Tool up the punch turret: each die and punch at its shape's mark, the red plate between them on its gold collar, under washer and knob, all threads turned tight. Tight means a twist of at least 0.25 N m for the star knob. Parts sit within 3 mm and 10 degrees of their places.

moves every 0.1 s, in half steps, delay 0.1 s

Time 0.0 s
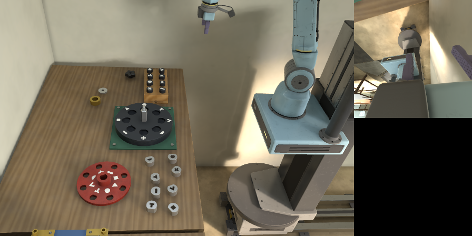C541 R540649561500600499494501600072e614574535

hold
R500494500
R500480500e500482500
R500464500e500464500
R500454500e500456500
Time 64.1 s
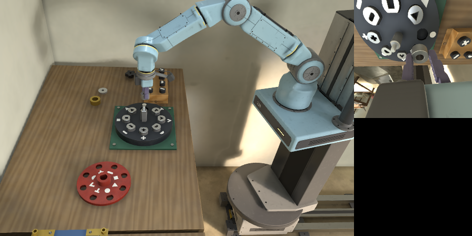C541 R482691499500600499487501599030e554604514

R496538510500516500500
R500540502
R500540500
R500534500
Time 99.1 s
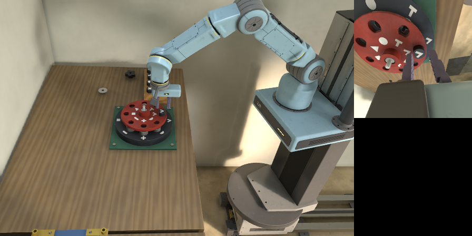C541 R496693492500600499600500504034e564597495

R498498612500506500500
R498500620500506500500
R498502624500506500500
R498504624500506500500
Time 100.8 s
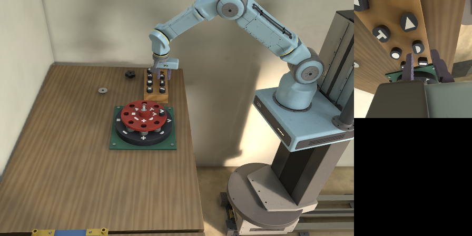C541 R495702550500600499600500494034e555602526

R498516500500494500500
R498524500
R500528500
R502526500
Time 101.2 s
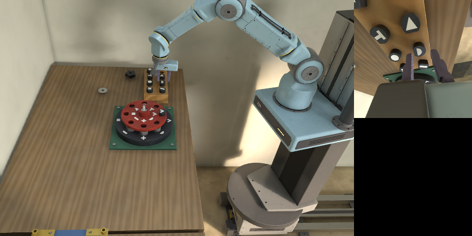C541 R494706550500600499600500497034e553605526

R502518500
R502512500500500500466
hold
hold
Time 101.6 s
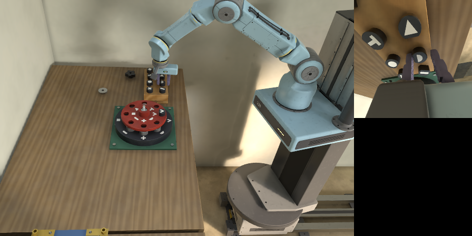C541 R495710550500600499600500497028e552606526

hold
hold
hold
R500498500
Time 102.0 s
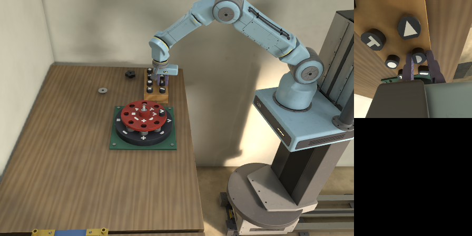C541 R495710550500600499600500497025e552606526

R500490500
R500476498
R500446494
R499418484500504500500
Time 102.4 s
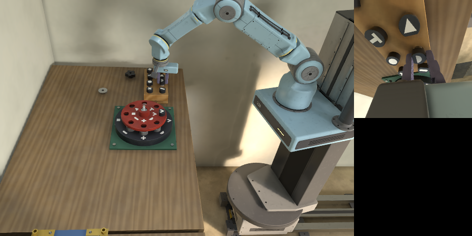C541 R495704549500600499600500497025e554603525

R499406456500514500500
R497416424500522500500e534458451
R495444396502528500500e526474435
R496472380500534500500
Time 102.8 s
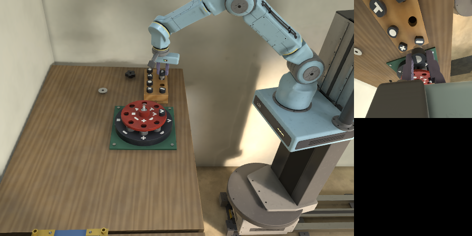C541 R494687534500600499598500482024e562594515

R496492372500536500500
R496498372500536500500
R496500370500536500500
R494500372500536500500
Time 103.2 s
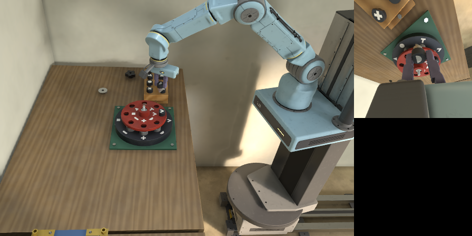C541 R493686506500600499590499456024e565596497

R496502378500534500500
R496504384500532502500
R497512408500526502500
R498518438500518500500
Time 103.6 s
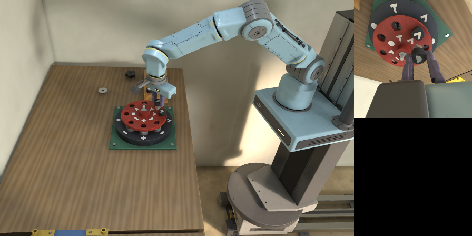C541 R493687481500600500577500436024e567601482

R497524468
R500524490
R500516500
R500508502
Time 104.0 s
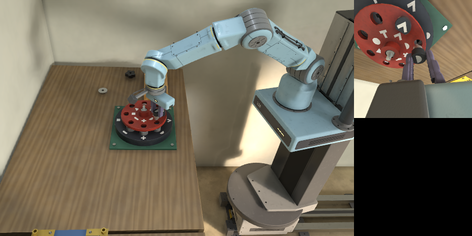C541 R492692477500600500575499433024e566605479

R500504500
hold
hold
R500502500500502500500
R500506498
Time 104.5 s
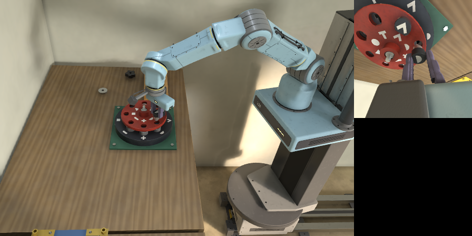C541 R492693477500600499574499433024e566605479

R500516496
R500526498
R500530500
R502530500
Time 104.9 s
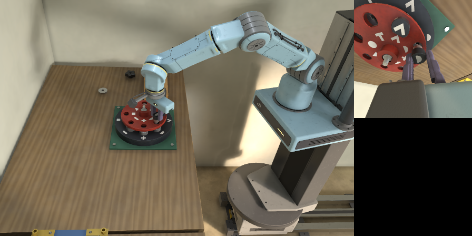C541 R492697477500600500574499433024e564608478

R500524500
R500516500
hold
hold
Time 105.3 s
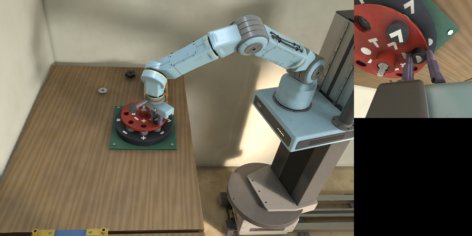C541 R493701476500600499574499433024e563609478

hold
R500504500500500500510
R500504500500500500506
hold
hold
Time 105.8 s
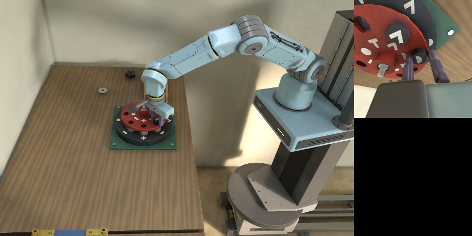C541 R492702477500600499574499433031e563609478

R500492500
R498480502
R496458510500492500500
R495436526500480500500
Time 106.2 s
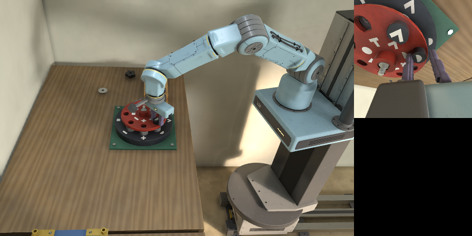C541 R492699477500600499574499433031e564607479

R490434556500458500503
R485454591500432498500
R480480613500416498500
R478492621500410498500
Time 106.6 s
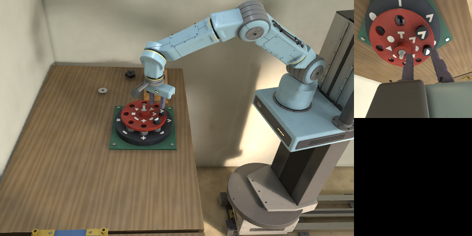C541 R490687492500600499594499467034e562600494

R480502619500410500500
R478510617500410500500
R480520617500410498500
R481538603500420498500
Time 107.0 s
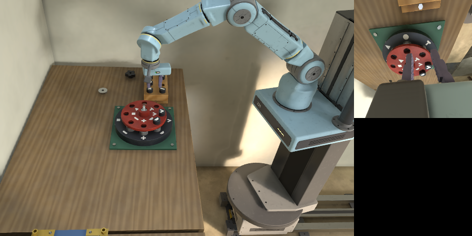C541 R485688518500600499594500534034e557601514

R485554583500436500500
R490556550500460500500
R497548522500484500500
R500532504
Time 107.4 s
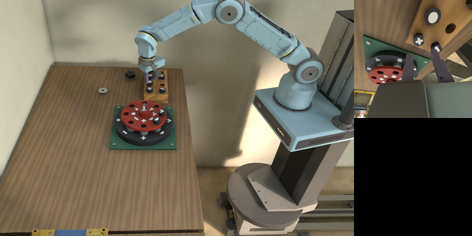C541 R482699534501600499573500568034e552607524

R500518500500500500500
hold
hold
hold
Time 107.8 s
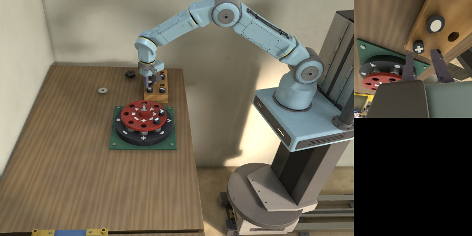C541 R482702534501600499573500568034e551609524

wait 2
R500504498
R498508498
R498516498
R500524498
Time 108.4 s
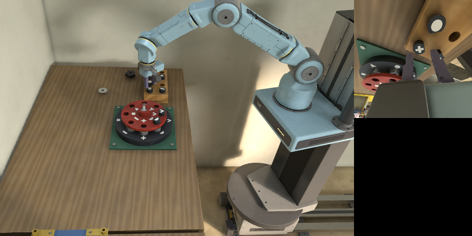C541 R482703534501600499573500568034e550610524

R500528500
R500526500
R502520502
R502512502500500500466
